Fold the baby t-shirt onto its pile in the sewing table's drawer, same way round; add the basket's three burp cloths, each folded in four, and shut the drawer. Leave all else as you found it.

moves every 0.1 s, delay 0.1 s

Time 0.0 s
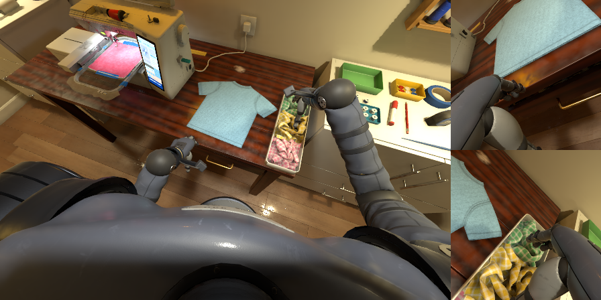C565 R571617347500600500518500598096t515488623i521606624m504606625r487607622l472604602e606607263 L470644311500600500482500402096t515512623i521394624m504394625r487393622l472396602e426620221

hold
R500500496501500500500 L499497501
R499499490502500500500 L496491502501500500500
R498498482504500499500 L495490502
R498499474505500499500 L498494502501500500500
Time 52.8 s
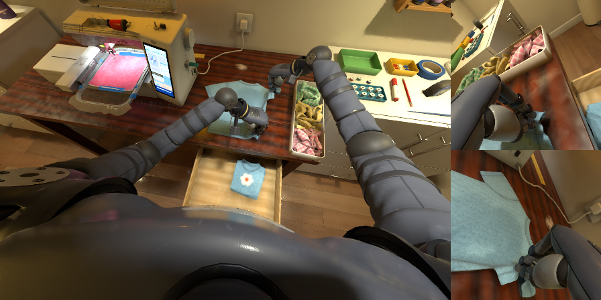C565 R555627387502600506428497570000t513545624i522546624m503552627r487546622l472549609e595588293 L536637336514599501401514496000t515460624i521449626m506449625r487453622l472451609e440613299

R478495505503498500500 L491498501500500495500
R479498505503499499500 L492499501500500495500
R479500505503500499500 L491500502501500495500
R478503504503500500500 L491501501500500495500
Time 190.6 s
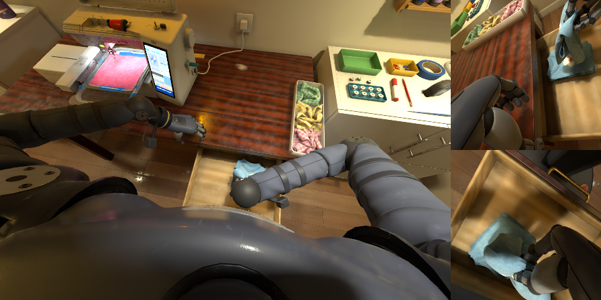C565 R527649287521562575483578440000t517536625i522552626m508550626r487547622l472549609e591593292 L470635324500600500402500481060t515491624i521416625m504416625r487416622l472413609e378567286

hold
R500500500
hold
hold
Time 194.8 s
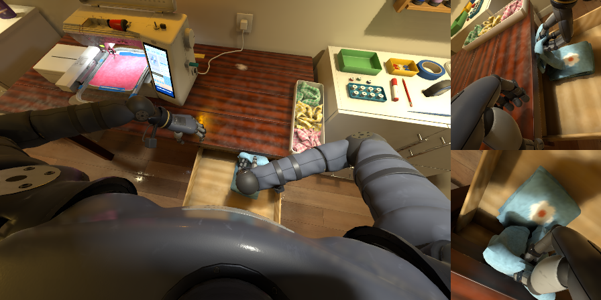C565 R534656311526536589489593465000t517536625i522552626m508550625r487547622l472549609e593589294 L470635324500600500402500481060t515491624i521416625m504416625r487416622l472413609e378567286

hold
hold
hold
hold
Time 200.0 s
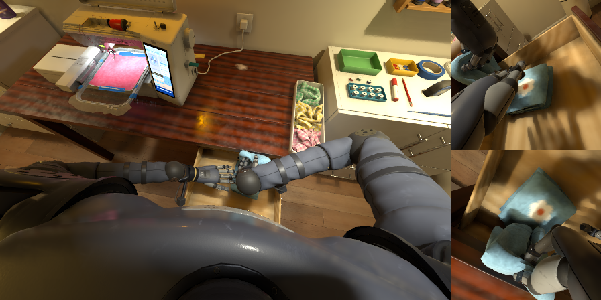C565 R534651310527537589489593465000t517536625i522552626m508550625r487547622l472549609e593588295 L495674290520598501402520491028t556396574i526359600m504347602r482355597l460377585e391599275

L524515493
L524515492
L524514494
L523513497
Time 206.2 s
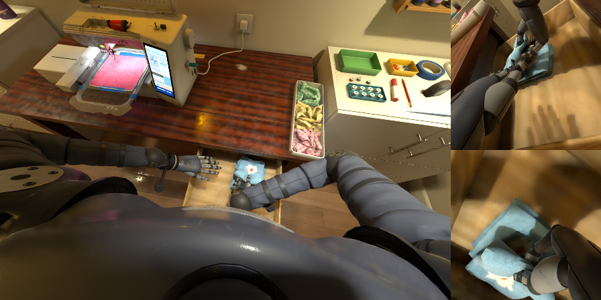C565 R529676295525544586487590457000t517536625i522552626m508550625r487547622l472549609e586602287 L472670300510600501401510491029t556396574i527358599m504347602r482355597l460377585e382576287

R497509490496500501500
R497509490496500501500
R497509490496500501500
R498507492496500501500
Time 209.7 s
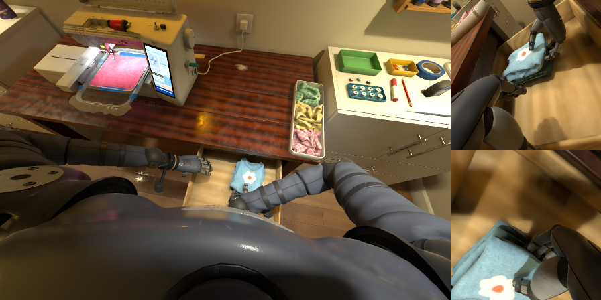C565 R527683286524554581485584448024t515527625i521567625m504567625r487567622l473568609e585606283 L472670300510600501401510491096t516512623i521398625m504394625r488393621l472396602e382576287

R499501496499500500500
R498500493
R497500490498500501500e501507492
R496499487497500501500m500501500e504510487
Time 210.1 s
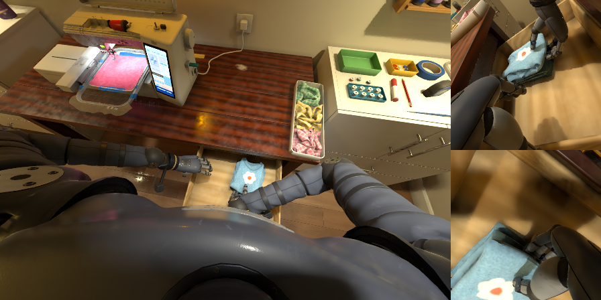C565 R526683284524555580485583447026t515527625i521567625m504569626r487567622l473568609e584606283 L472670300510600501401510491096t516512623i521398625m504394625r488393621l472396602e382576287

R496498486496500501500m500497499e503507489
R497497486494500502500m500496499
R497496486492500502500m500496499
R497495488493500502500
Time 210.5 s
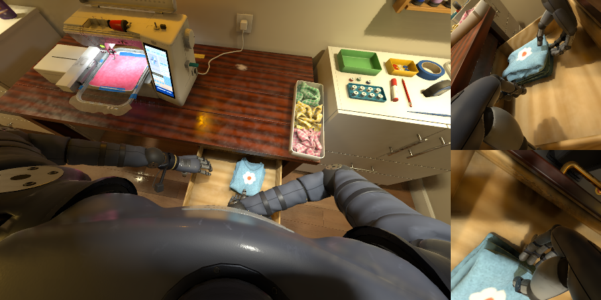C565 R524682278522561576483579441025t515527625i521566625m504568626r487567622l473568609e586609279 L472670300510600501401510491096t516512623i521398625m504394625r488393621l472396602e382576287

R498495491494500502500
R499496493496500501500
R499497495497500501500
hold
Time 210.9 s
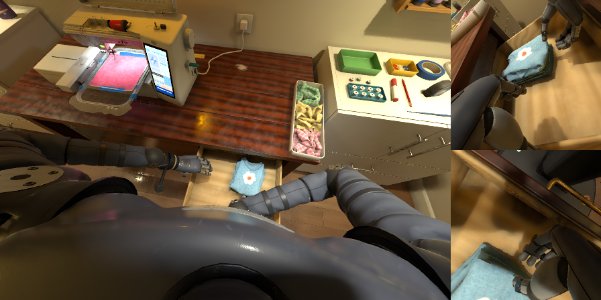C565 R523680274521568570481573434024t515527625i521566625m504566625r487567622l473568609e587609278 L472670300510600501401510491096t516512623i521398625m504394625r488393621l472396602e382576287

hold
hold
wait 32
R501496501499502502500t500498500i500502500m500502500r500501500l500502500 L500497500t500495501i500499500m500502500r500502500l500501501
R502491502498503504500t500497500i500503500m500503500r500503500l500503500 L500493500t499486501i500508500m500510500r500511500l500507504
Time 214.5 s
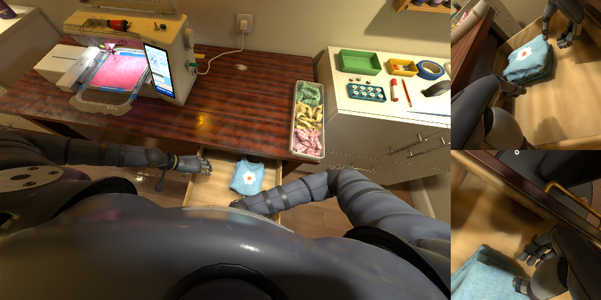C565 R523680273520570569480572433024t515527625i521566625m504566625r487567622l473569609e587609278 L472670300510600501401510491096t516512623i521398625m504394625r488393621l472396602e382576287

R503486503498504505500 L500488500500500501500t499484501i500510500m500512500r500513500l500508504
R504483504497506507500 L501485500500500502500t500487500i500510499m500512500r500512500l500508504
R505479507496508509500 L500482500t500488500i500509499m500512500r500512500l501508503
R506477508495508510500 L500480500500500502500t500487500i500511500m500512500r500512500l501507503
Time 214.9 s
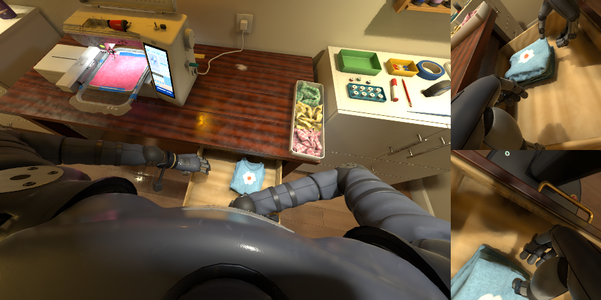C565 R524674274519574565470567432030t515524625i521569625m504569625r487570622l473571609e594605278 L472665300508600501401509491073t515496624i521409626m504406625r488406621l472404606e380574286

R507477509495509511500 L501480500500500502500t500488500i500513500m500512500r500512500l500509502
R507478510496510512500 L501481500499500502500t500496500i500511500m500512500r500511500l500514501
R507480510497510511500 L501482500500499502500t500498500i500505500m500505500r500505500
R507482511497511509500 L500484501t500498500i500502500m500504500r500504500l500503499
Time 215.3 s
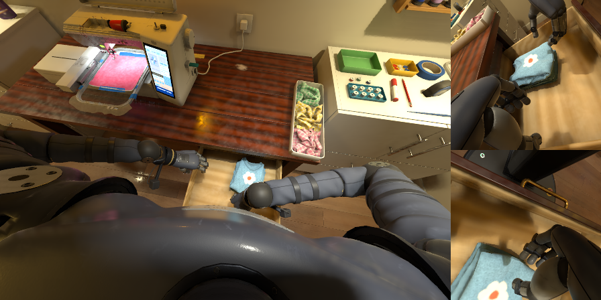C565 R527665278514581557450555433030t515524625i521569625m504569625r487570622l473571609e606598276 L472657300506600500401506491046t515483624i521423625m504421625r488421622l473417610e378570284

R508483511497512508500 L500486501500498501500t500501500m500501500l500502500
R508484512498513508500 L501486502499498501500t501493499i500505500m500503500l500501500
R508485513499513508500 L501487502499498501500t500499500i500501500m500501500
R509486513498513508500 L501488503500498501500t500492499i500503500m500502500
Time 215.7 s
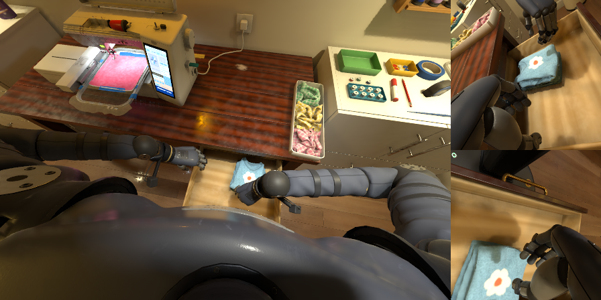C565 R530657282513585551432545442030t515524625i521569625m504569625r487570622l473571609e616592272 L472650300504600500401504488041t515482624i521426625m504425625r488425622l473423609e377567283

R509486513498513508500 L501488504500498501500t499502500i500498500m499500500
R509487514498513508500 L501488505500498501500t500502500m500499500
R510488515498513508500 L501488505500498501500m500499500
R510488515499513508500 L501489505
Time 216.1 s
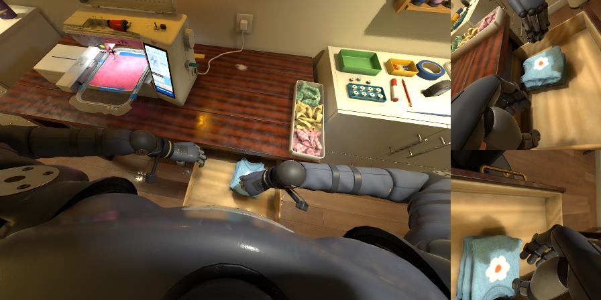C565 R534651288512588545416533456030t515524625i521569625m504569625r487570622l473571609e624586266 L472644302502600500401502485038t515479624i521426625m504426625r488425622l473423609e376565283

R510488514499513508500 L501490506500498501500
R511488514498512508500 L502490506500498501500
R512488514498513508500 L502490505500498501500
R512488514498513508500 L501491506500498501500
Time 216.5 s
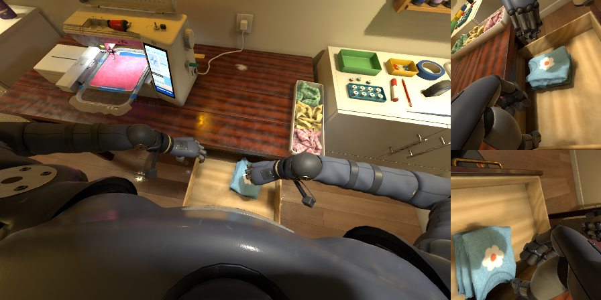C565 R539645295509591540406521473030t515524625i521569625m504569625r487570622l473571609e630581260 L473640305501600500402501482040t515480624i521426625m504425625r488425622l473423609e376564284

R512488513498513507500 L501491507500497501500
R513488513498514505500 L502491507500497500500
R514488513497515504500 L502492507500497500500
R514488513497514505500 L502492508500497500500
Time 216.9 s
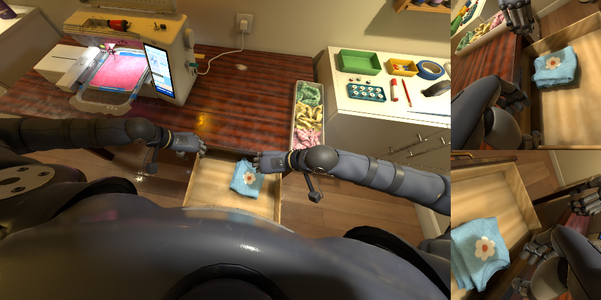C565 R544640301508593536401511493030t515524625i521569625m504569625r487570622l473571609e634576254 L473636308500600500402500478040t515480624i521426625m504425625r488425622l473423609e376563284

R515488513497514505500 L502492509500497500500
R517488513497515504500 L502492509500497500500
R518488514497515504500 L502492510500497500500
R518488513497514505500 L503492510500496500500
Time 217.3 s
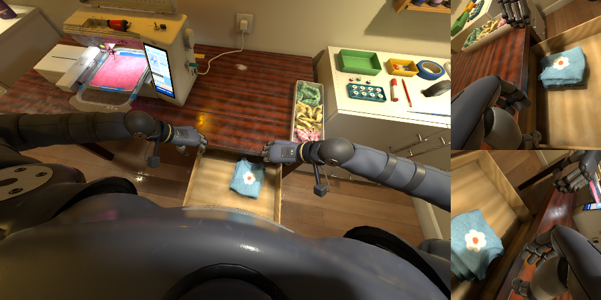C565 R551635306508595529401504516030t515524625i521569625m504569625r487570622l473571609e637572250 L474632311500600500403500474040t515480624i521426625m504425625r488425622l473423609e377563285

R518489513498514505500 L503493510500496500500
R518490513498514504500 L503493511500497500500
R518491512497514504500 L503493511500497500500
R519491512497514505500 L503494511500497500500
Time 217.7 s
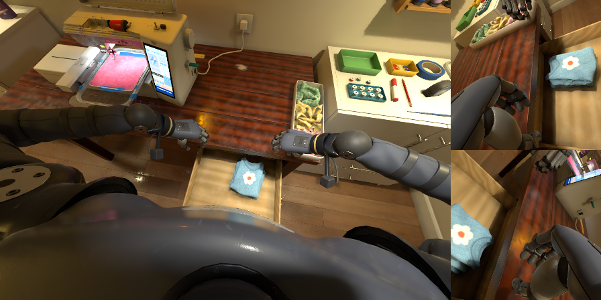C565 R559630312507597523407498537030t515524625i521569625m504569625r487570622l473571609e639567245 L475629316500600500405500469040t515480624i521426625m504425625r488425622l473423609e378563287

R519492512497515505500 L503494511500497500500
R518492512497515504500 L503494511500497500500
R518495511497514504500 L503495510500497500500
R518496511497514504500 L503495510500497500500
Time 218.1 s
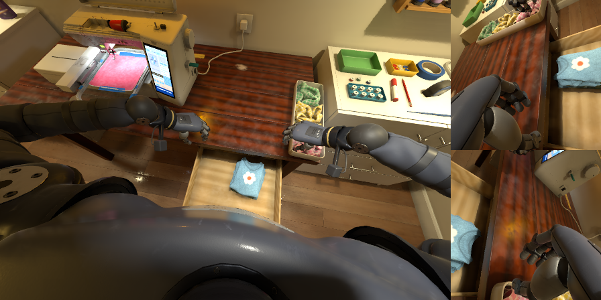C565 R567626317504598517418494557030t515524625i521569625m504569625r487570622l473571609e641564242 L477626321500600500407500464040t515480624i521426625m504425625r488425622l473423609e379564290

R517497511497515503500 L504495510500497500500
R517497511498515502500 L504495510500498500500
R517497510498515501500 L504496510500498500500
R517497510497515501500 L504496510501498500500
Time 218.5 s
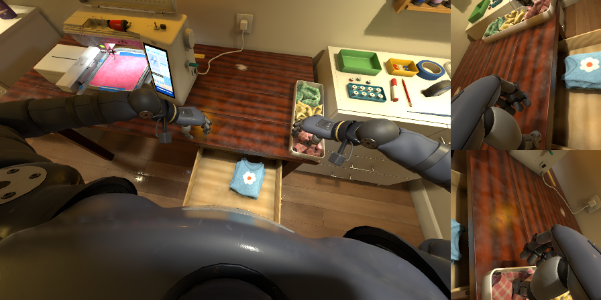C565 R575624322502599512433493574030t515524625i521569625m504569625r487570622l473571609e641563240 L478624326500600499408500460040t515480624i521426625m504425625r488425622l473423609e381564292

R517497511497515501500 L505496509501498500500
R517498510498515501500 L506496509500498500500
R517498510498515501500 L506496510500498500500
R517498510497515502500 L506496510500498500500e506499509
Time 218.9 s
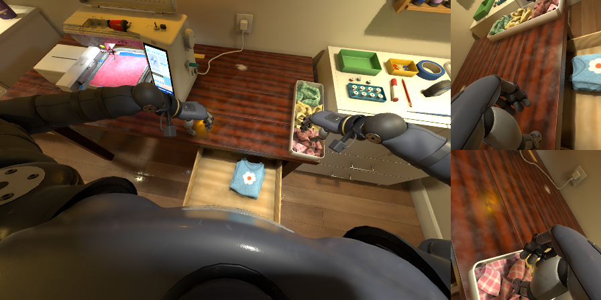C565 R582623326503600507453495588030t515524625i521569625m504569625r487570622l473571609e641563240 L480622330500600500410500457040t515480624i521426625m504425625r488425622l473423609e383565295

R517499509497515502500 L506497510500498500500
R517499509498515501500e500497504 L506497510500498500500
R515499508498513501500 L506497508500498500500
R512499506498510501500 L505498507500498500500
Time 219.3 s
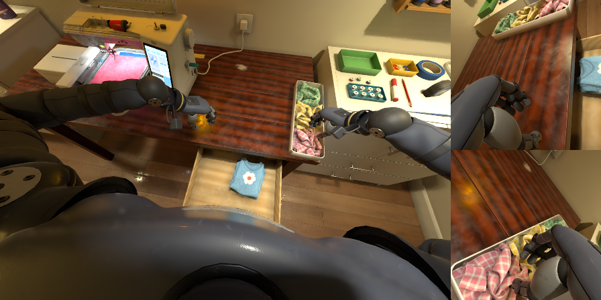C565 R590623331501600502474498597030t515524625i521569625m504569625r487570622l473571609e641562241 L483621334500600500411500455040t515480624i521426625m504425625r488425622l473423609e386566299

R509500504499508500500 L503499505
R507499503500506500500 L502499503
hold
R501500501
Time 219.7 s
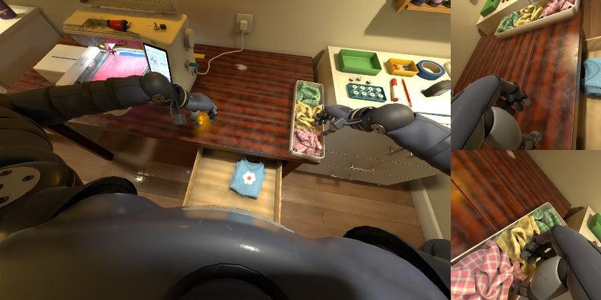C565 R594623333500600500487500599030t515524625i521569625m504569625r487570622l473571609e641562241 L485620337500600500412500453040t515480624i521426625m504425625r488425622l473423609e387566301

L500500500
hold
Rt500502500i500501500r500499500
R499500498500498500500t500501500i500499500m500499500
